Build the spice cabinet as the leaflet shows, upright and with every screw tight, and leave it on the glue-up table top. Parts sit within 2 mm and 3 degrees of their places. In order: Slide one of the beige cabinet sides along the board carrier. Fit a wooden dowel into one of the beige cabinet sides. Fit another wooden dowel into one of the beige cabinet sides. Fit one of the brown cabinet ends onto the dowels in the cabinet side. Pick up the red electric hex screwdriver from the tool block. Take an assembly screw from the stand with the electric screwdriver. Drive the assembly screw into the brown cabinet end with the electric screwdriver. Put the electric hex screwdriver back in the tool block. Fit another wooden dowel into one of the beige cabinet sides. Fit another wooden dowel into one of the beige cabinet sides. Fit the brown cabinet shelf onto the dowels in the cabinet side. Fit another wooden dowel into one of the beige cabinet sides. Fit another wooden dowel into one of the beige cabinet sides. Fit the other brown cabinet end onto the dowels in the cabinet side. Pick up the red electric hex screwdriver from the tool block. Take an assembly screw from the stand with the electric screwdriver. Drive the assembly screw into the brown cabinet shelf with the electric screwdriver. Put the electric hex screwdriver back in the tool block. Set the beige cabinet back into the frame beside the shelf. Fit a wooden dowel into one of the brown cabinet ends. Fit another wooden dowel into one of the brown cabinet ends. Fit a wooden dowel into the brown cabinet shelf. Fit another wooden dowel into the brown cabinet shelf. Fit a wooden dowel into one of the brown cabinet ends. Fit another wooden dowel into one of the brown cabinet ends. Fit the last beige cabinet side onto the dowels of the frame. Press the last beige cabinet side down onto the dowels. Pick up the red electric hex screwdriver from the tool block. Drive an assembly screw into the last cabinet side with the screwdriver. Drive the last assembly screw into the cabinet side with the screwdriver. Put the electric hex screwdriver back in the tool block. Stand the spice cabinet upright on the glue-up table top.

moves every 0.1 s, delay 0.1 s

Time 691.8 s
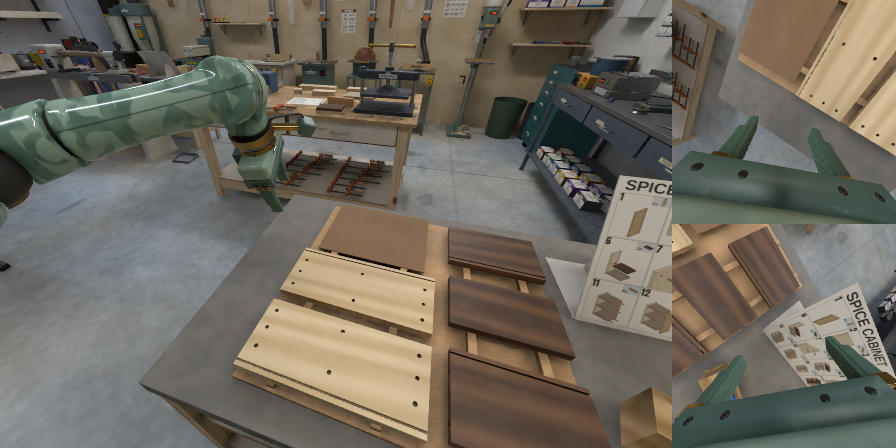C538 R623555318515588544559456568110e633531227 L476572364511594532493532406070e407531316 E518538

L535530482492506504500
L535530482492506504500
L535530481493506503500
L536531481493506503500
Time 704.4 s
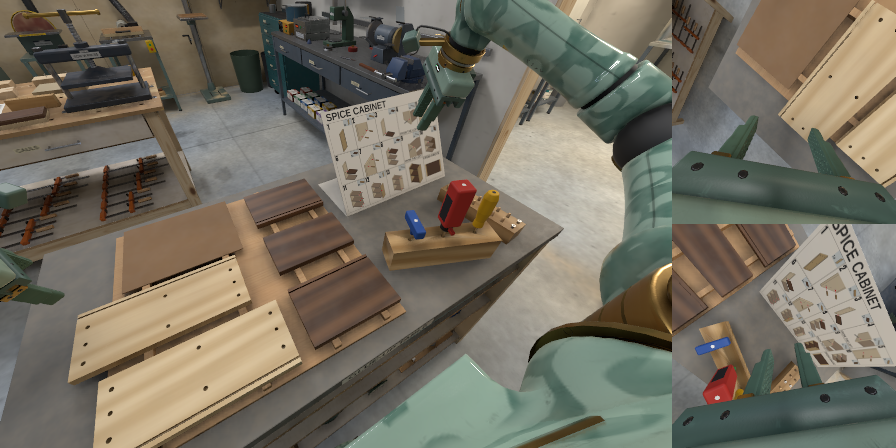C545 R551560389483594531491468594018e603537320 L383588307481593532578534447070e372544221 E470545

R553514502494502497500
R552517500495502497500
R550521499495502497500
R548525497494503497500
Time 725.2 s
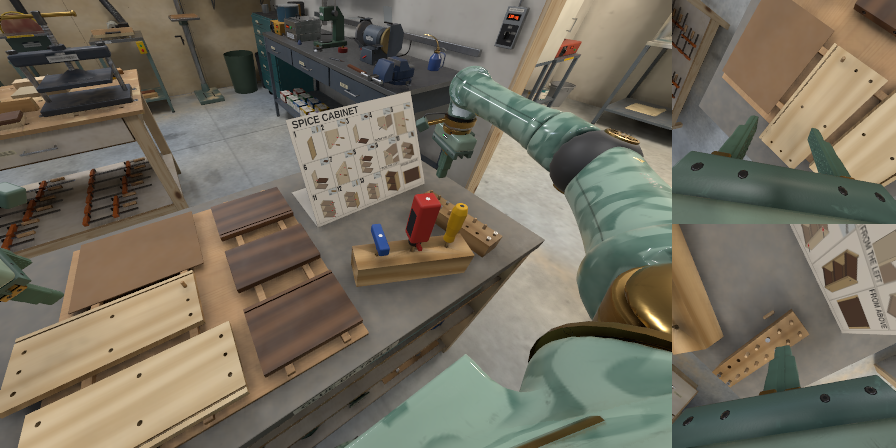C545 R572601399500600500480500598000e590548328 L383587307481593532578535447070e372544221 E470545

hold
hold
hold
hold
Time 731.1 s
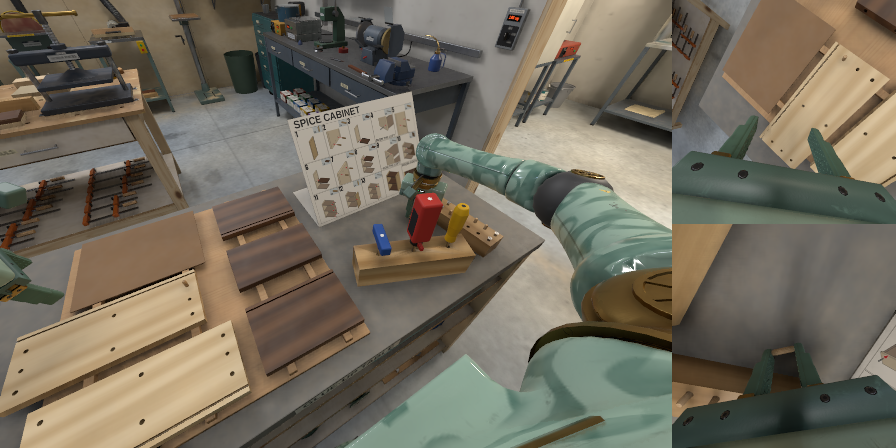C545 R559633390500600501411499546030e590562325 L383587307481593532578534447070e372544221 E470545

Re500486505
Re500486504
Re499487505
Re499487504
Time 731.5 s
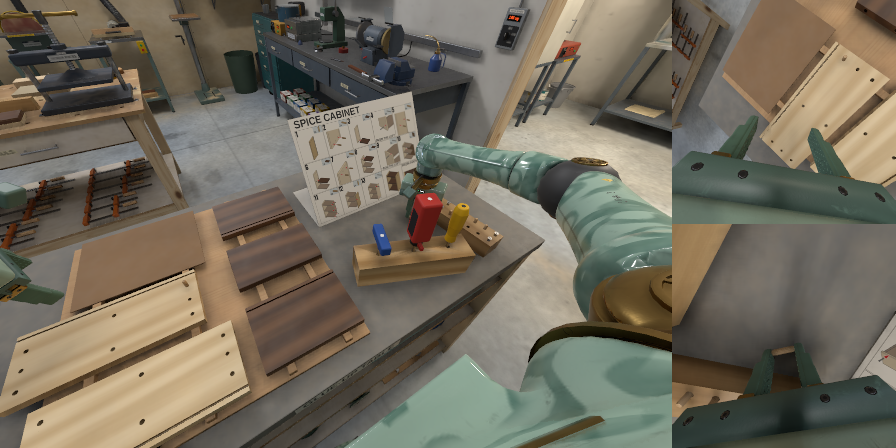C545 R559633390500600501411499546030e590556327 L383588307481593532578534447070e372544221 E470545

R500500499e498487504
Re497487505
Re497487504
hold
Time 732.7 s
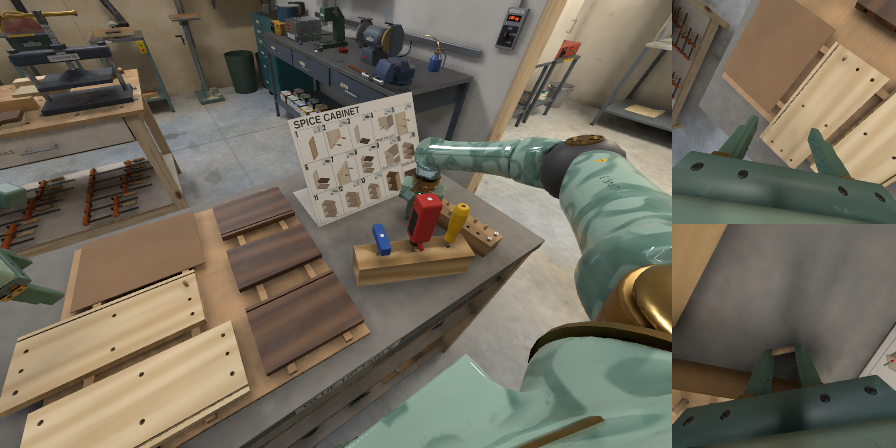C545 R559635390500600501411500546030e588551329 L383588307481593532578534447070e372544221 E470545

R500505500
R500499499500500500500
hold
hold
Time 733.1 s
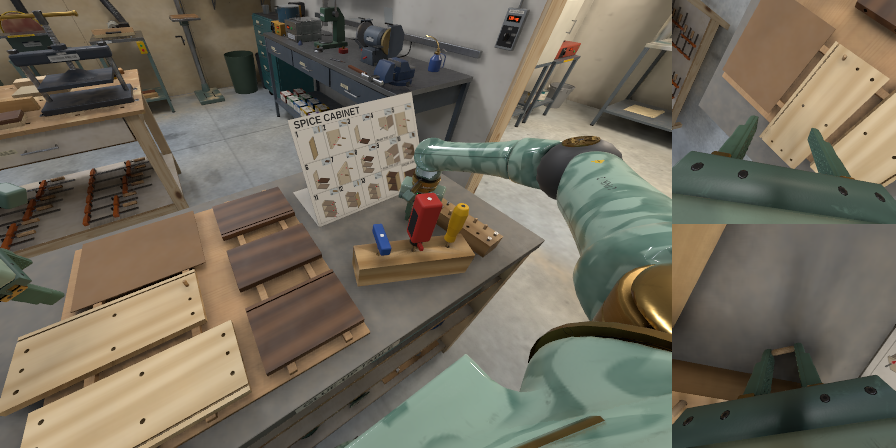C545 R559635390500600501411500546030e588551329 L383588307481593532578534447070e372544221 E470545

hold
hold
R500500500
hold
hold
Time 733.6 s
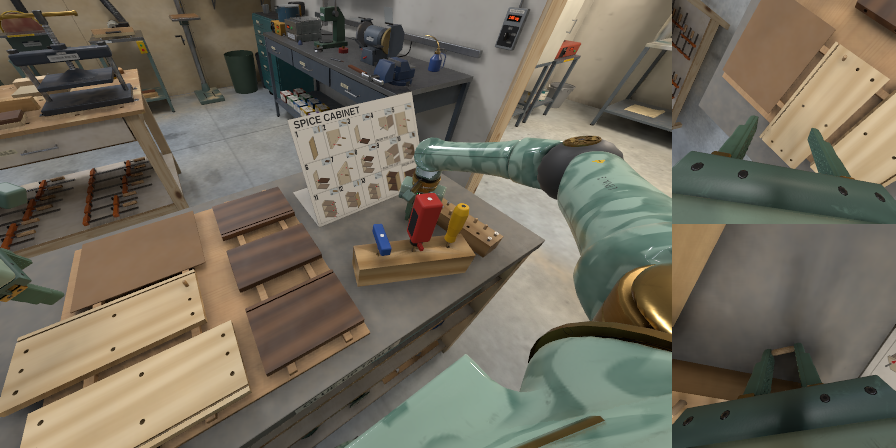C545 R559635390500600500411500546030e588551329 L383588307481593532578534447070e372544221 E470545

hold
hold
R501499500500500500512
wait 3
R500497499
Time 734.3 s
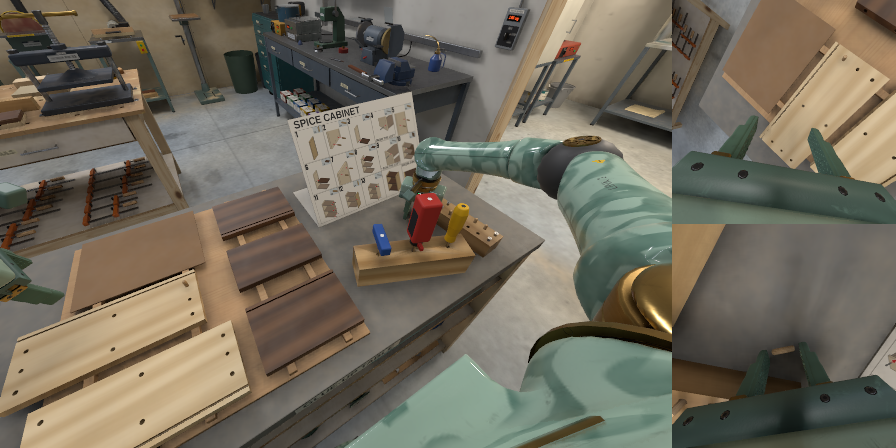C545 R559635390500600500411500546042e588551329 L383588307481593532578534447070e372544221 E470545

R500493499
R500488499500503501500
R500484499500509503500
R500486499501517506500
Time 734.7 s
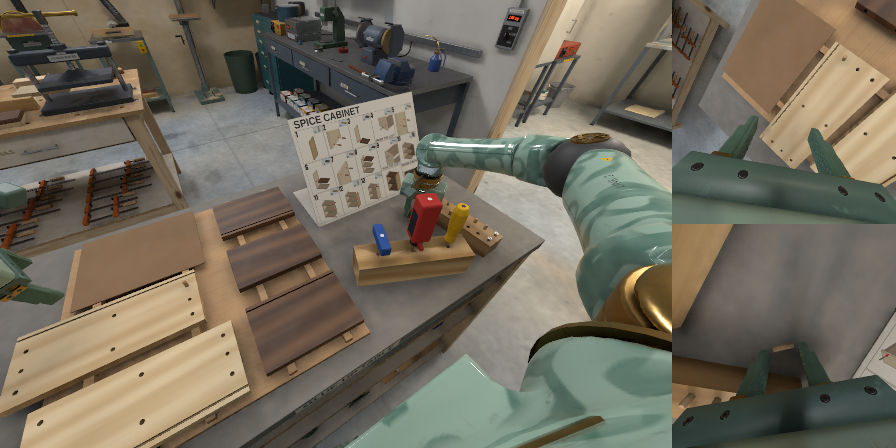C545 R559631390498600501414498551042e590549328 L383588307481593532578534447070e372544221 E470545

R500492499501525509500
R501497500501529510481
R501499500501530510500
R501499499500530511500
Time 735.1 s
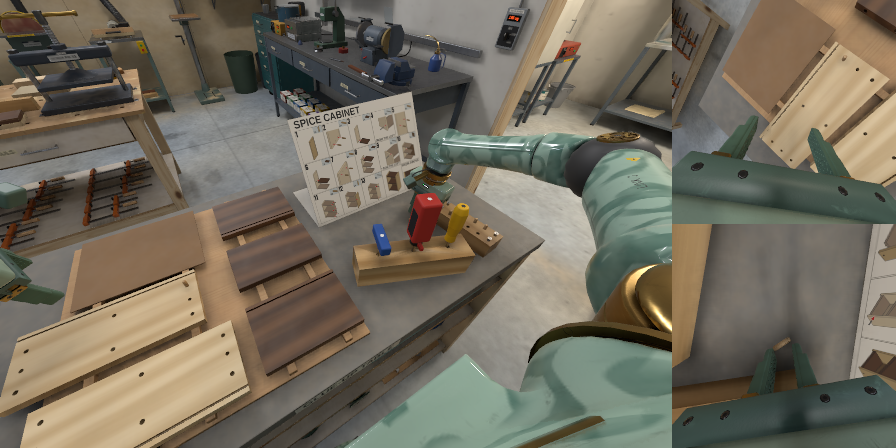C545 R559629390486599506442487580023e596548325 L383588307481593532578534447070e372544221 E470545

R501498499499530511500
R501498499498529512500
R500499499497529512500
R501499499496529512500
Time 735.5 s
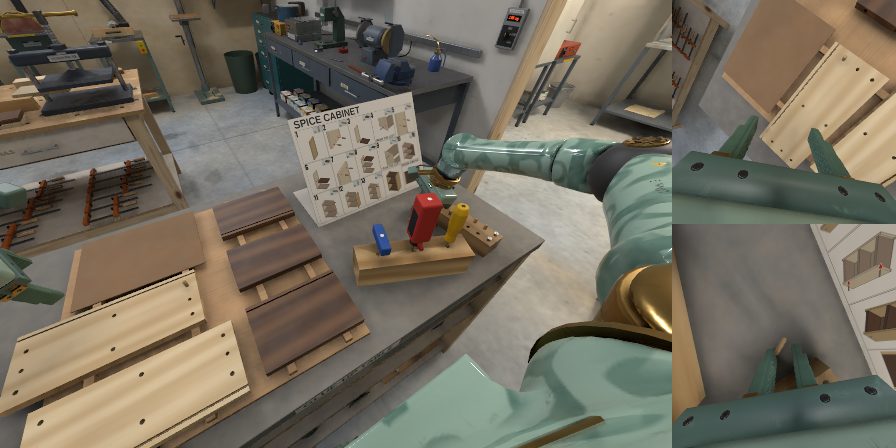C545 R559628389474596511479483596023e601548322 L383588307481593532578534447070e372544221 E470545

R501498500496528513500e509496494
R501498500495528514500
R501498500494528514500
R501499499495525513500
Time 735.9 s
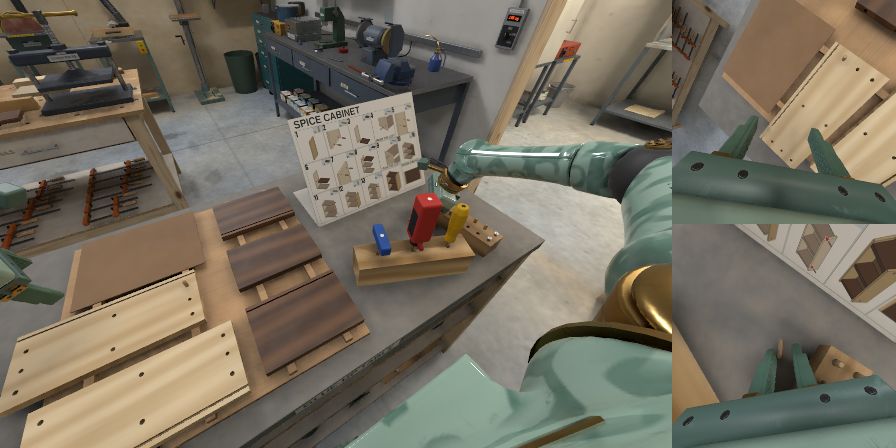C545 R559628389461590519529493595023e606547318 L383588307481593532578534447070e372544221 E470545

R501498500496518510500
R501499499498511506500
R500499499499505502500
hold
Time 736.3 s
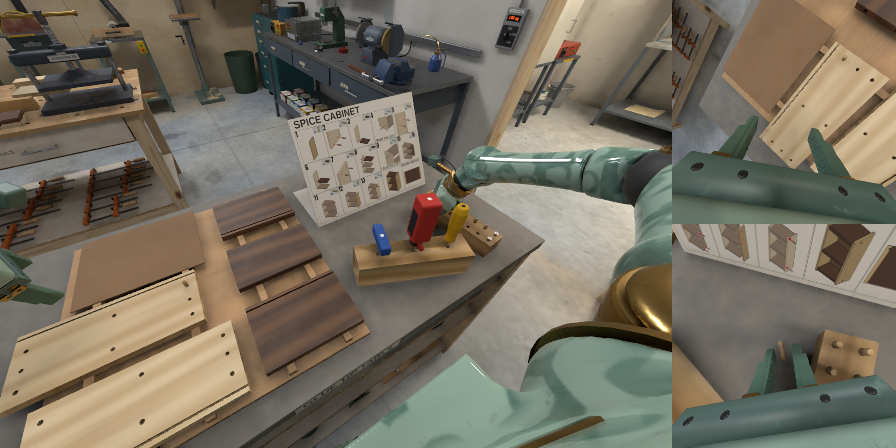C545 R560628389456587523547500588023e608547315 L383588307481593532578534447070e372544221 E470545

R500499500
hold
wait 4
R500501500
R500503499
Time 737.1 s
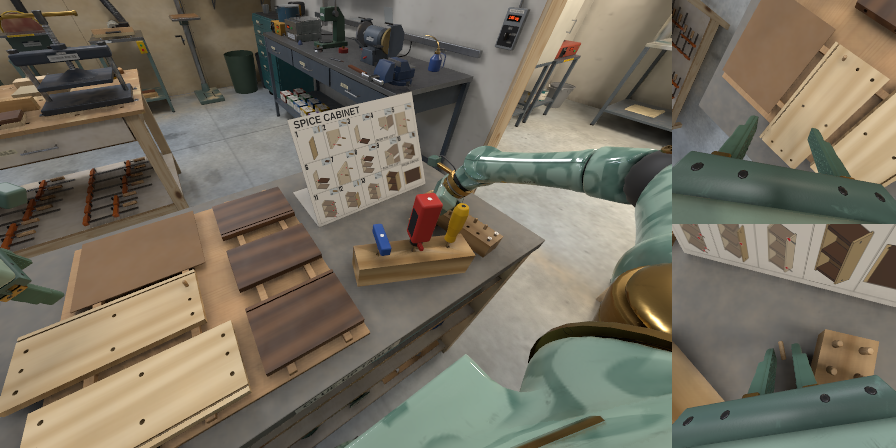C545 R560628389456587523547500589023e608547316 L383588307481593532578534447070e372544221 E470545

R500504498
R500505497500500501500
R500505497
R500505498
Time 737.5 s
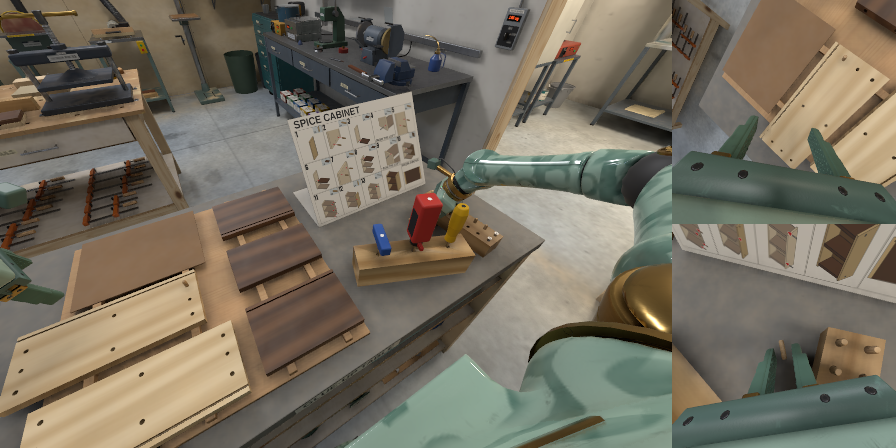C545 R559630388456587523547500588023e608548316 L383588307481593532578534447070e372544221 E470545

R499505499
R500505499
R500505499
R500505499
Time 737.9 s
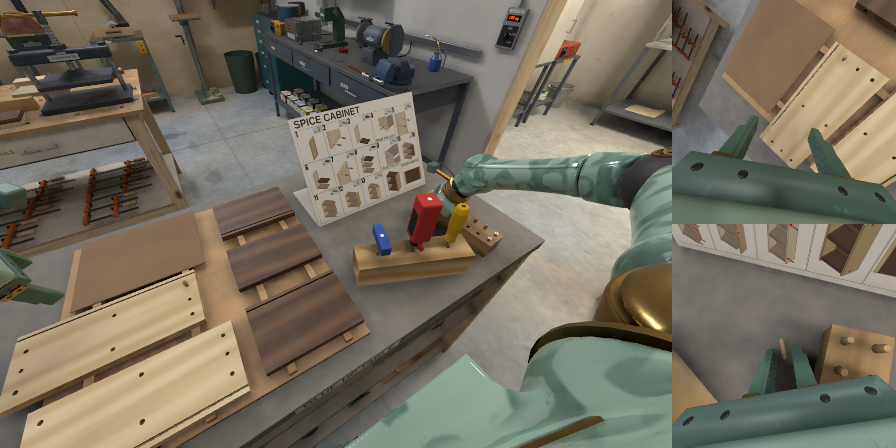C545 R559632388456587523547500589023e607548316 L383588307481593532578534447070e372544221 E470545

R500505500
R500505500
R500505500
R500506499
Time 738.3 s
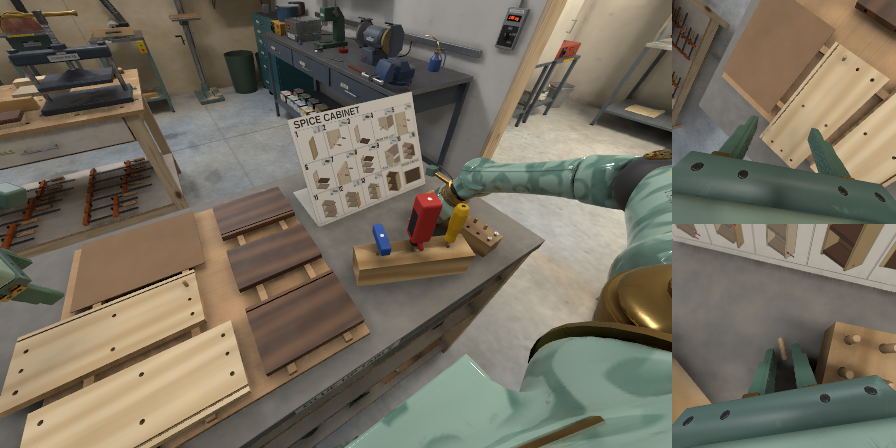C545 R559634388455586523547500588022e606549317 L383588307481593532578534447070e372544221 E470545

R500500500
hold
hold
hold
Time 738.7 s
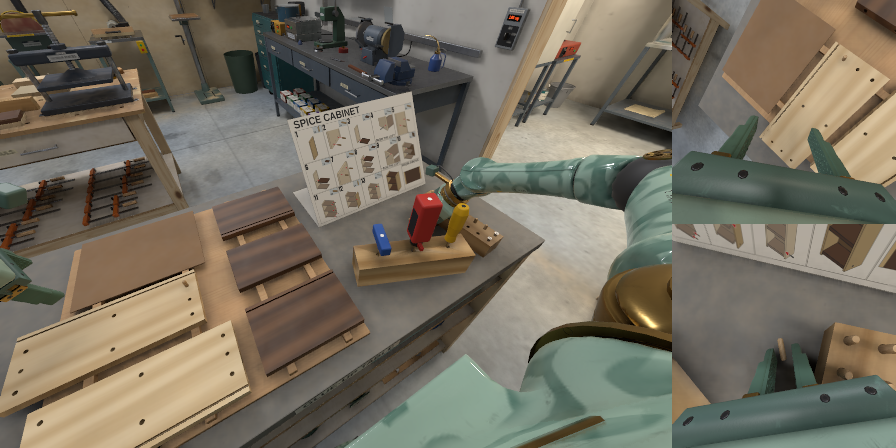C545 R559634388456587523547500588023e606549317 L383588307481593532578534447070e372544221 E470545

hold
hold
R500499499
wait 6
R500499500501501499500
R499499500
R499499500
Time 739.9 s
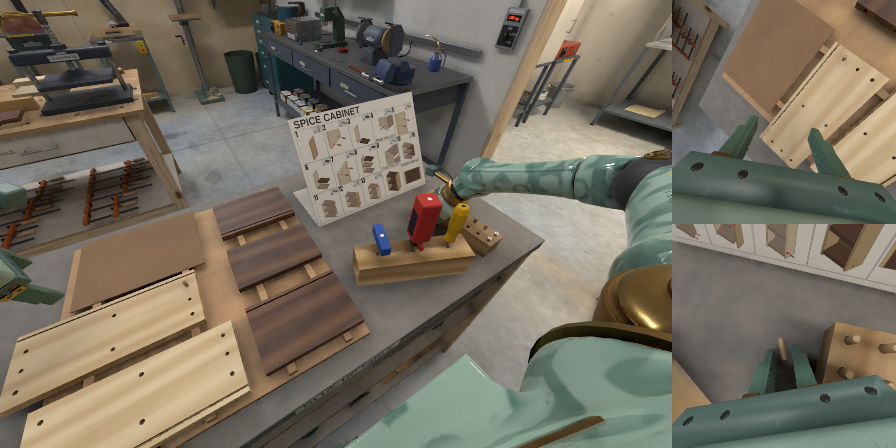C545 R559634388456587524547500588023e607549316 L383588307481593532578534447070e372544221 E470545

hold
hold
R500500500500500500478
hold
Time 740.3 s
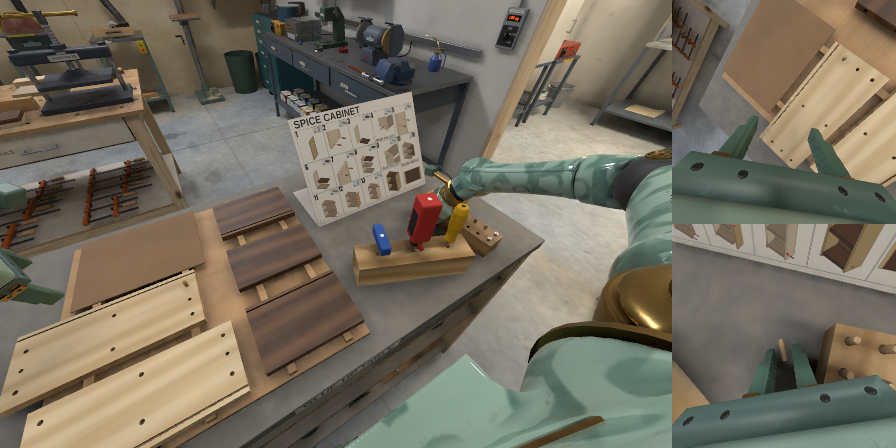C545 R559634388457587524547499588007e607549316 L383588307481593532578534447070e372544221 E470545

hold
hold
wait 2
R500494499
R500487499
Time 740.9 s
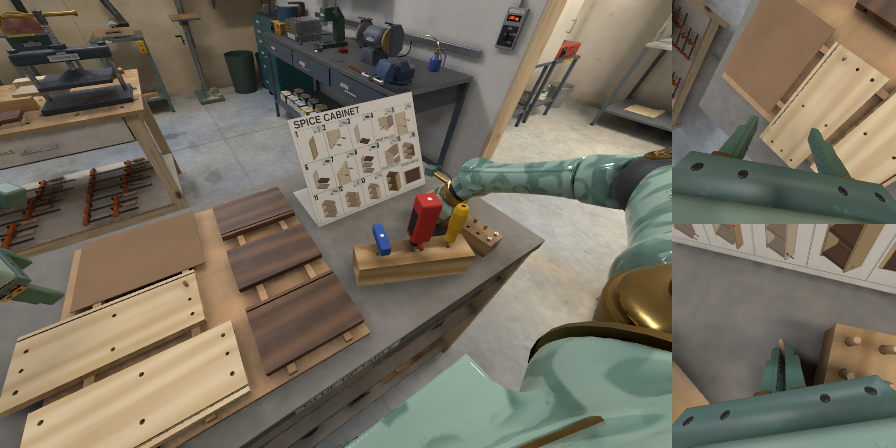C545 R559633388457587524547499588006e607549316 L383588307481593532578534447070e372544221 E470545

R498478500501499500500
R493473502502498500500
R476473507506492498500
R459477512511485496500
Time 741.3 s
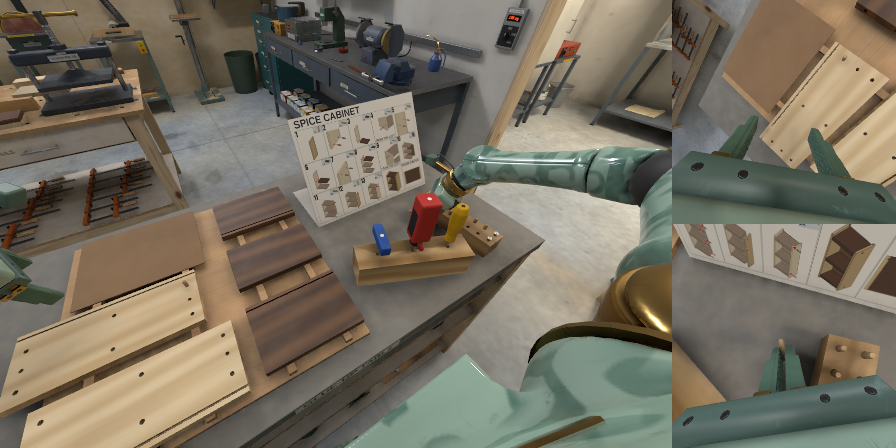C545 R554623390456586526543495590006e608546315 L383587307481593532578534447070e372544221 E470545

R449479516514481495500
R447480517515481496500
R447482514516481495500e476499519
R447483511516480494500e475497518
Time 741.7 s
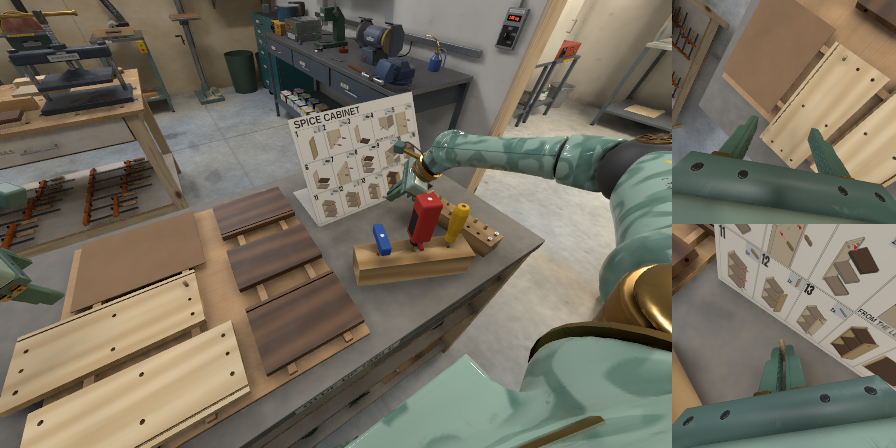C545 R532615396454583532515472595006e599546323 L383588307481593532578534447070e372544221 E470545

R447484506517479493500
R446486501519478492500
R446488495521477491500
R449491489521477491500
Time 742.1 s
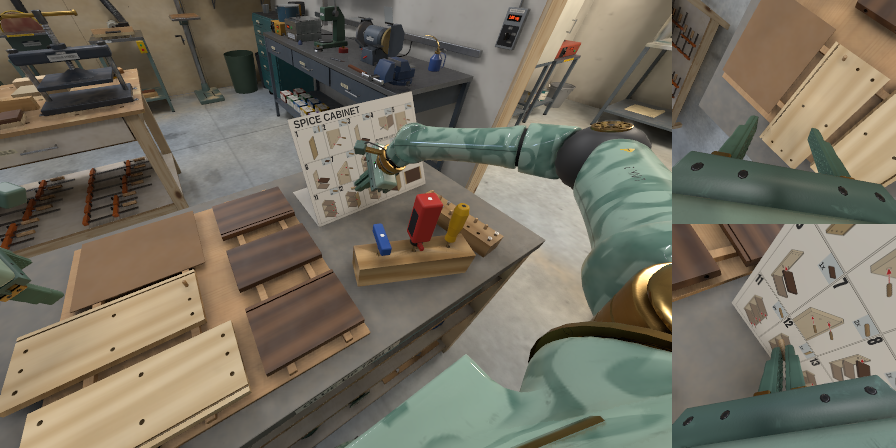C545 R512609398453580538485451586006e591546328 L383587307481593532578534447070e372544221 E470545

R453494484521477490500
R455496480521478489500
R457498477521478489500
R457498475521478489500e477502508
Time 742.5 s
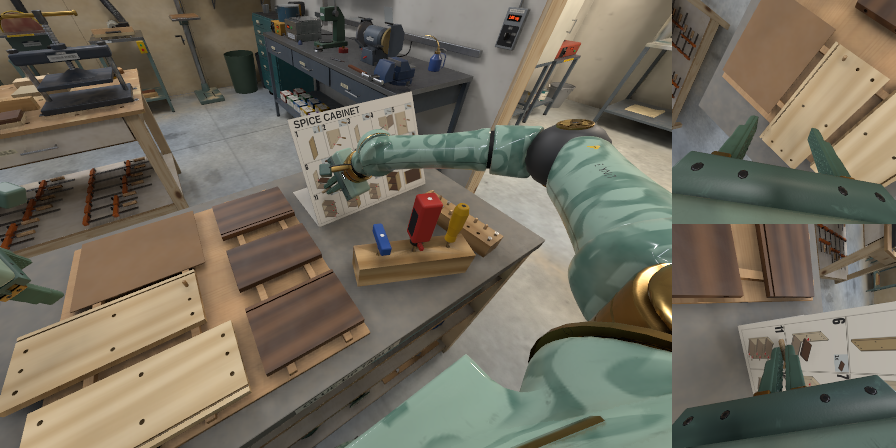C545 R490607389451573546448432552006e581547333 L383587307481593532578534447070e372544221 E470545

R458499474521478489500
R458499473522478488500
R460500470522479488500
R461500467522479488500
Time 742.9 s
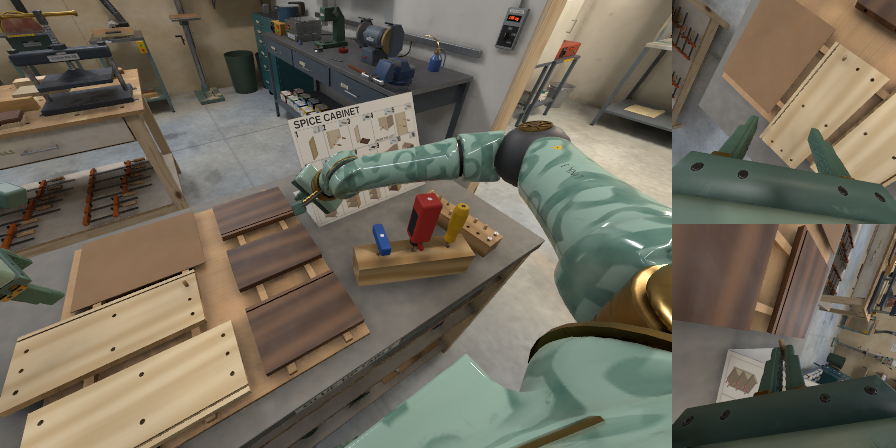C545 R472607378447566552426434509006e570549336 L383588307481593532578534447070e372544221 E470545

R464502462522480487500
R467503457522480487500
R471503453521481487500
R475505451520482487500e469505501
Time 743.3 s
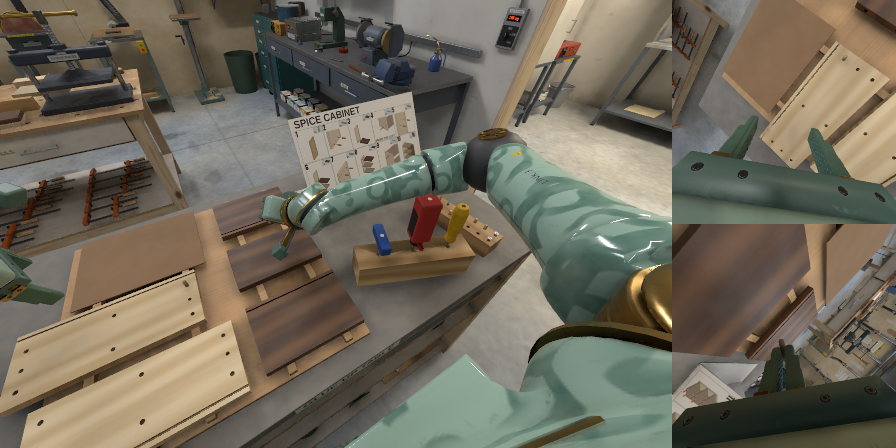C545 R458608360443559557418453467006e558553337 L383588307481593532578534447070e373544221 E470545

R479506448520484487500e467506499
R483506447519485488500
R485507446519486488500
R488508448517488489500
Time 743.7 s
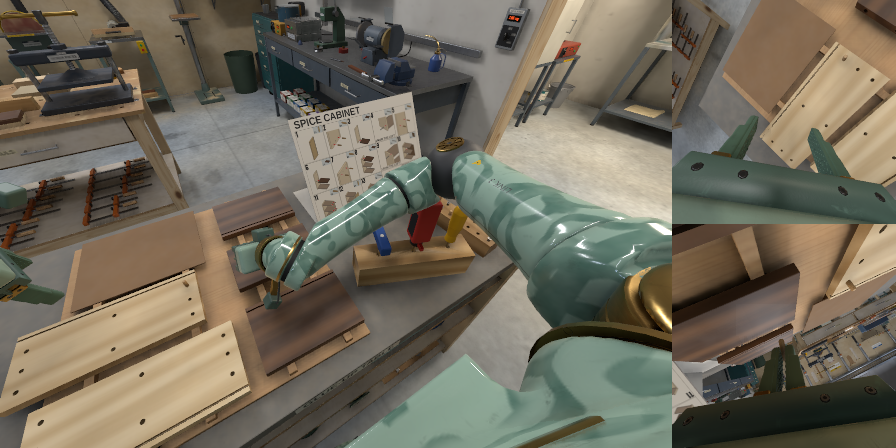C545 R450611337440553560423482439006e544557336 L383588307481593532578534447070e372544221 E470545

R490506457514490491500
R493504468510493493500
R496502483506496496500
hold
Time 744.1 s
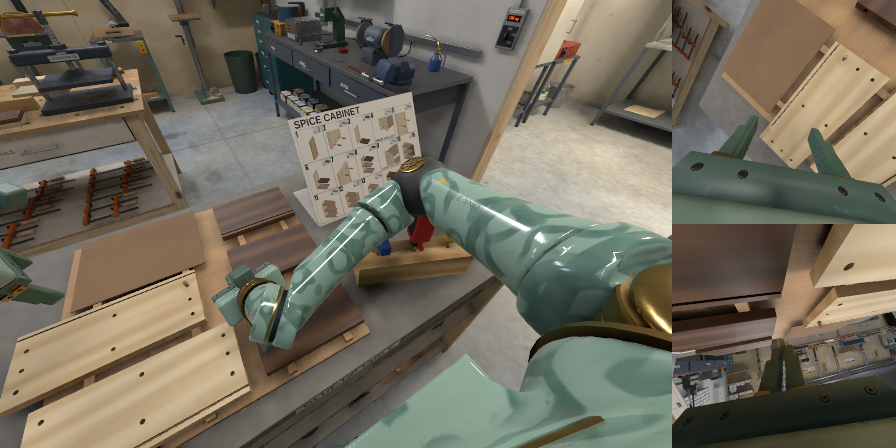C545 R446613324439550561429500429006e534562333 L383588307481593532578534447070e373544221 E470545

hold
hold
hold
B500501500
B500508500
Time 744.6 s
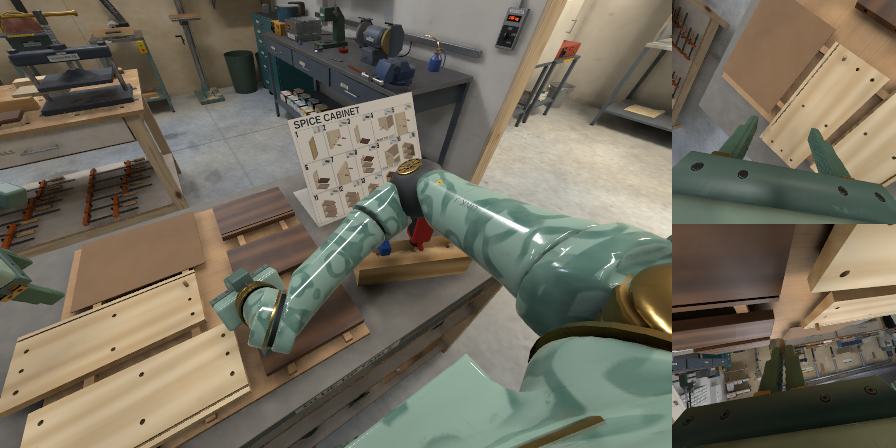C545 R446613324438550561429500429006e534562333 L383588307481593532578534447070e372544221 E470545

B500519499
B500531498
B501539498
B501541498
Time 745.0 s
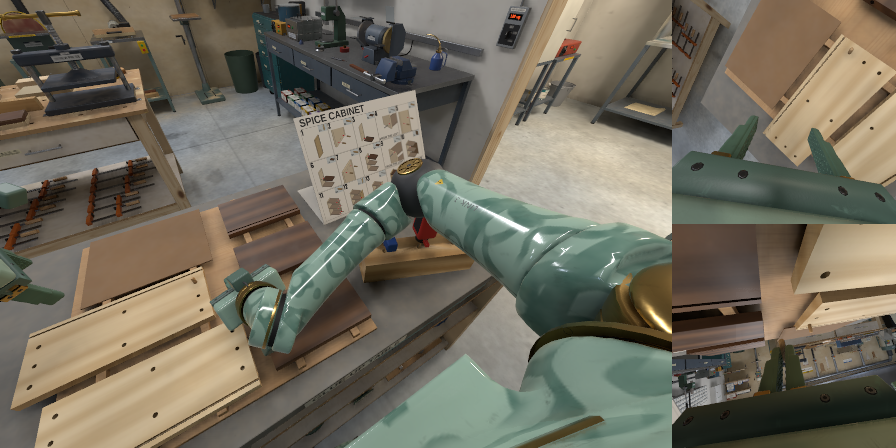C545 R446613323438550561430500429006e534562332 L383588307480593532578535447070e372544221 E470545

B500536498
B500527499
B500514499
hold
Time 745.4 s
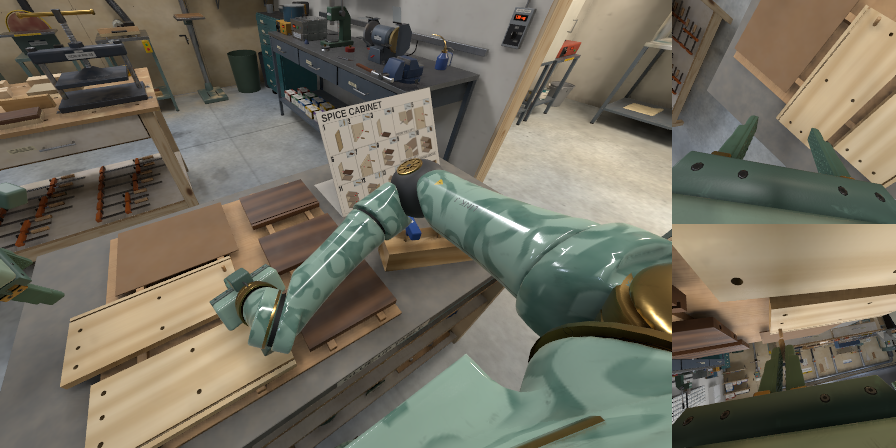C545 R446613324439550561429500429006e535562333 L383588307481593532578534447070e373544221 E470545

hold
hold
hold
hold
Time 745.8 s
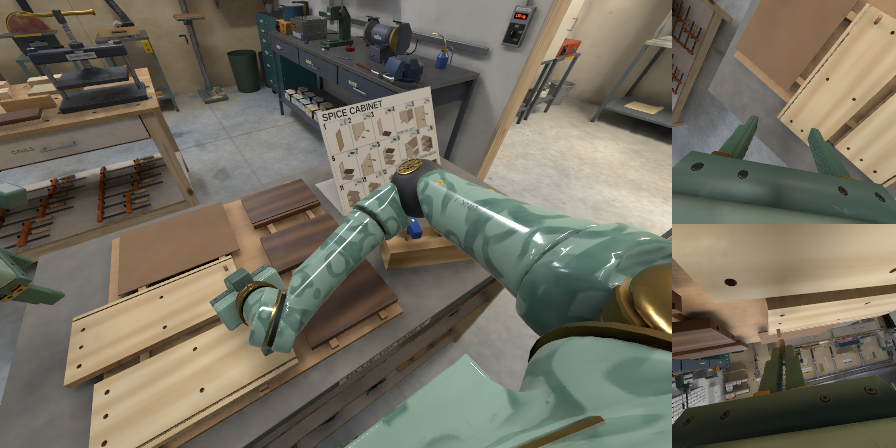C545 R446613324438550561429500429006e534562333 L383588307481593532578534447070e372544221 E470545

hold
hold
R502507500
R502513500
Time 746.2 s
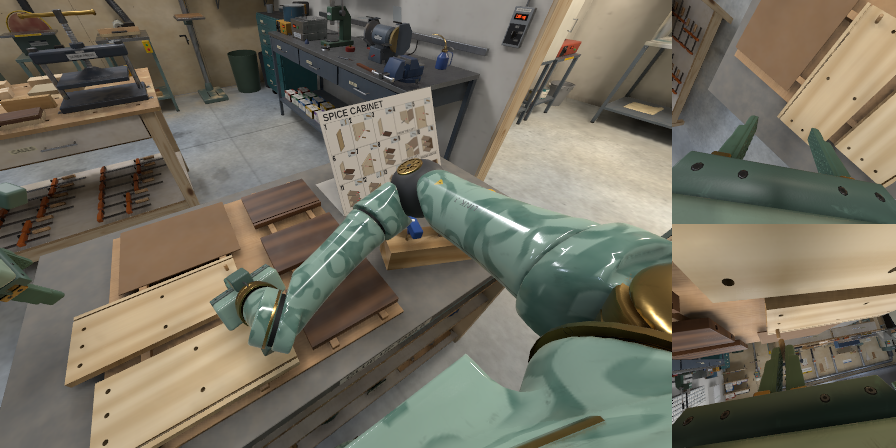C545 R446613324438550561429500429006e534562333 L383588307481593532578534447070e372544221 E470545

R502510500
hold
hold
hold
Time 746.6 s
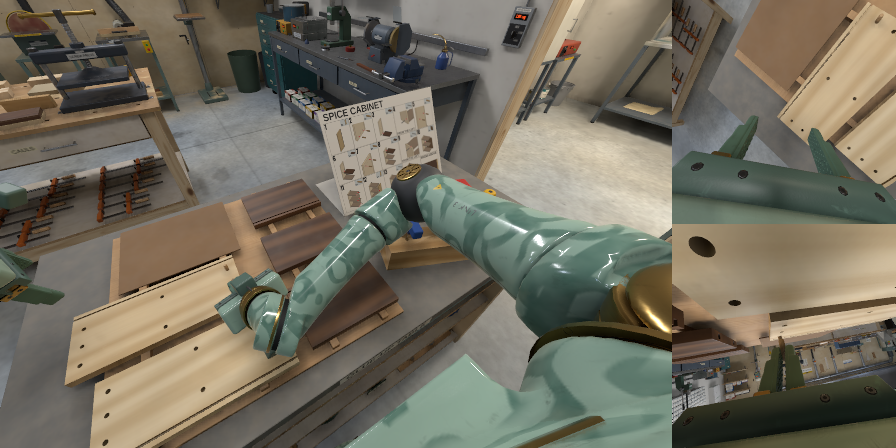C545 R447616324439550561429500429006e535564332 L383588307481593532578534447070e372544221 E470545

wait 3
R500501499
R499503498
R498504497
R498504497
R498504497500499500500
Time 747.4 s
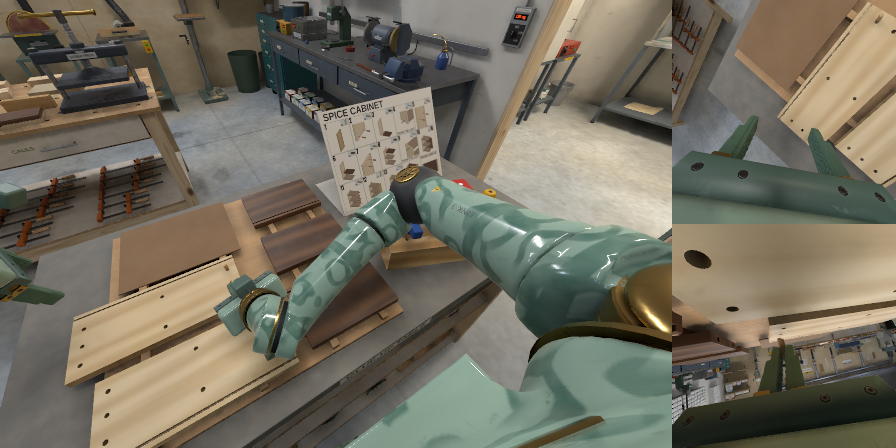C545 R446618323438550561429500429006e534565332 L383588307481593532578534447070e372544221 E470545

R499504497
R499505497
R499505498
R500505499
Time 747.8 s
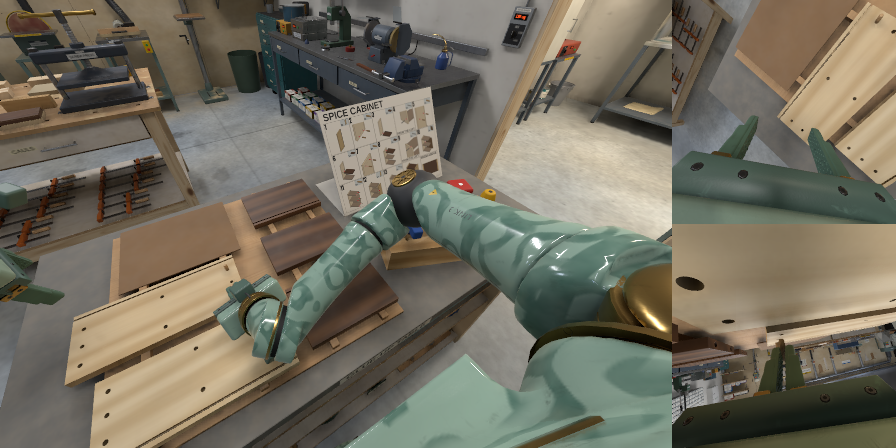C545 R446620322438550561430500429006e533566331 L383588307481593532578534447070e372544221 E470545

R500505499
R500505499
R500504500
R501503500500500500500
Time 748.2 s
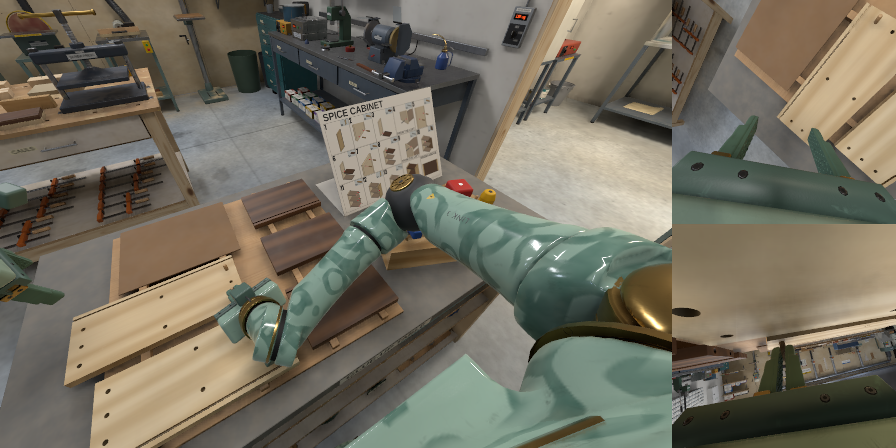C545 R445622322438549561430500429006e533567330 L383588307481593532578534447070e372544221 E470545

hold
hold
hold
R500499500500500500500
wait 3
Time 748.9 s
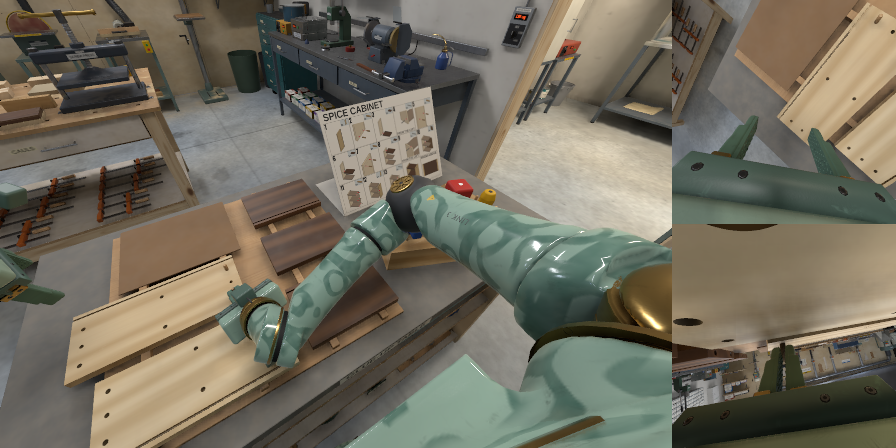C545 R445622322438549561430500429006e533568330 L383588307481593532578534447070e372544221 E470545

hold
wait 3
R500500499500500500516
hold
hold
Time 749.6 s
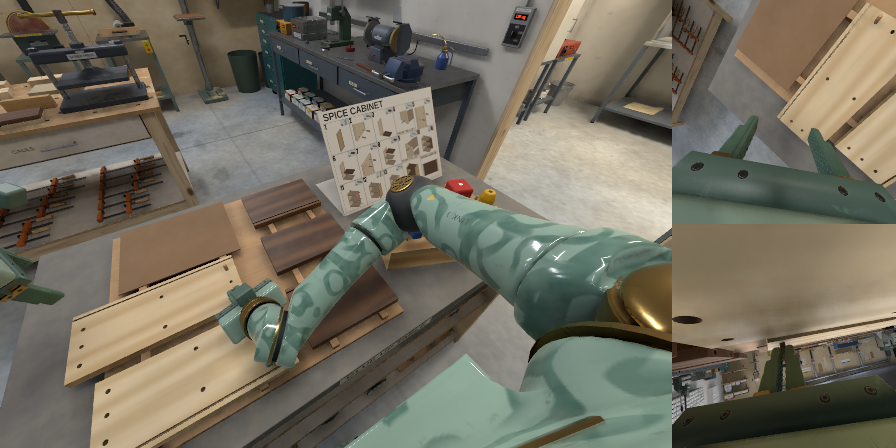C545 R445622322438549561430500429020e533568330 L383588307481593532578534447070e372544221 E470545

R501500500
R501499500
R502496499
R502491497
R504484496498502500500
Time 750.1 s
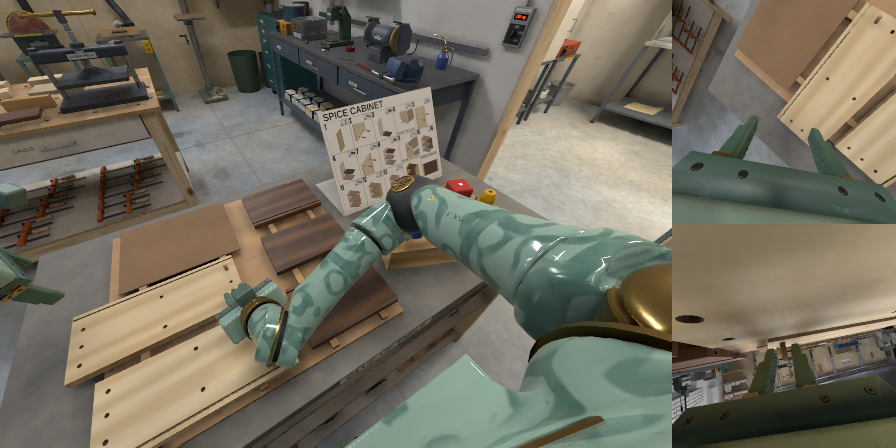C545 R446622322438549561430500429022e533567330 L383588307481593532578534447070e372544221 E470545

R504480496493505501500
R503486498485510504500
R501493501479515507478
R500497503478520507500
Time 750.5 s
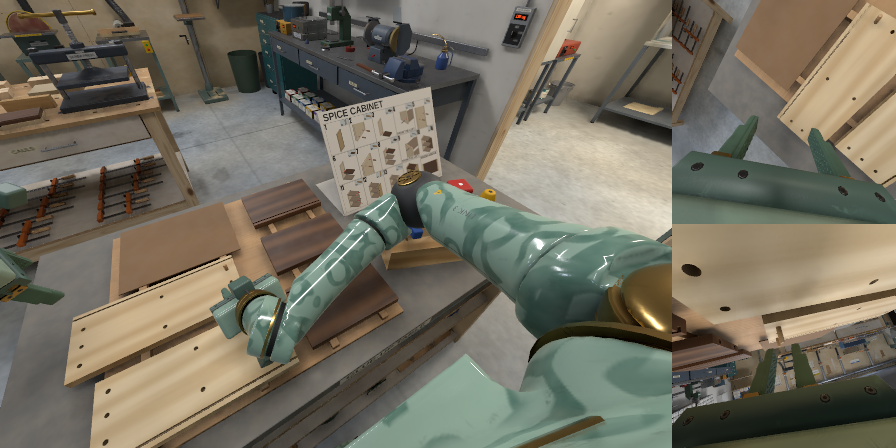C545 R447615321442556559423486437022e536567331 L383588307481593532578534447070e372544221 E470545

R500498504480523506500
R500500504482526505500e488512492
R500501503485527504500e485511490
R501502503486527503500
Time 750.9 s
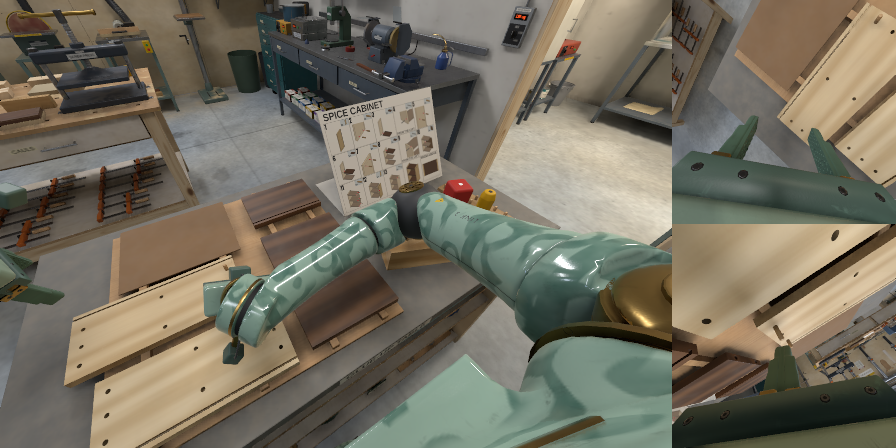C545 R447614322457569559410465475000e532572328 L383588307481593532578534447070e372544221 E470545

R501502503486527503500
R501502502485528503500
R501501502486528504500
R501501502486528504500
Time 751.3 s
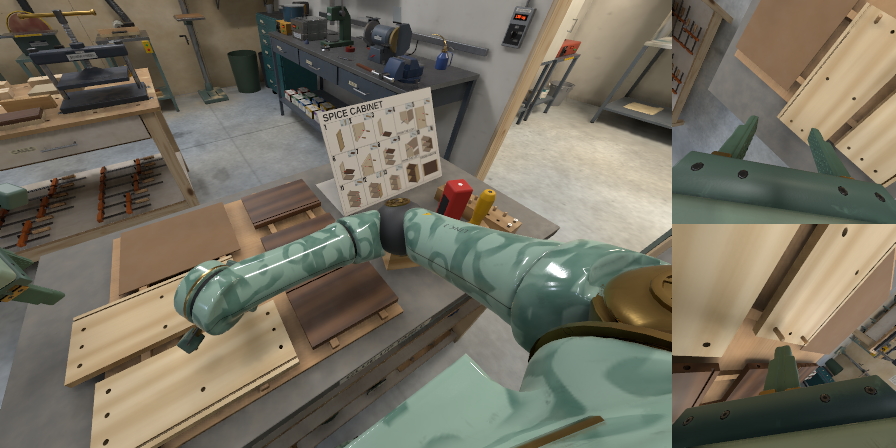C545 R447616324477580555410461520000e525576323 L383588307481593532578534447070e372544221 E470545

R501501501485527503500
R500501501485527503500
R500501500486528503500
R500500500486528504500
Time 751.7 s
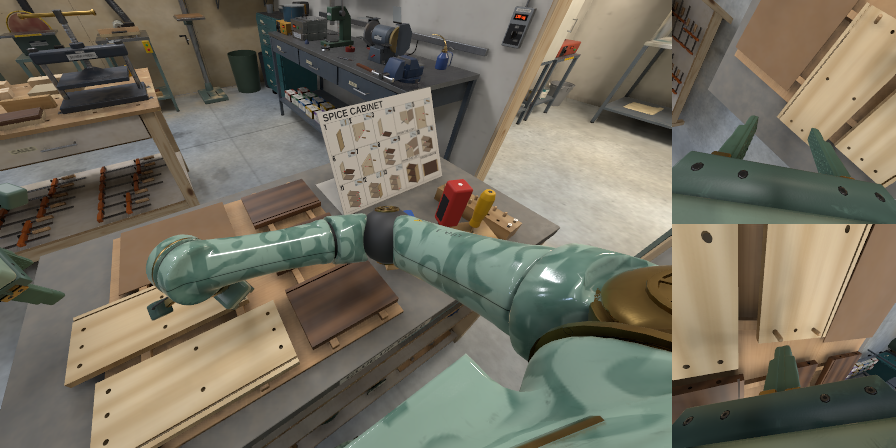C545 R447616324493590542429466562000e520576321 L383588307481593532578534447070e373544221 E470545

R499500500485528504500
R499501500485527504500
R498500500485527503500
R498500500486527503500
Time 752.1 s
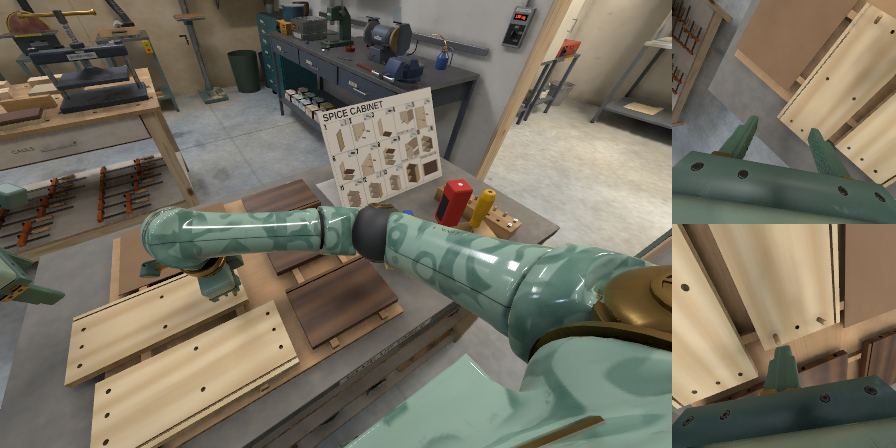C545 R447617324501597525458478588000e518574321 L383588307481593532578534447070e372544221 E470545

R498500499486526503500
R498500499489521503500
R498499500492515502500
R500499500496508501500
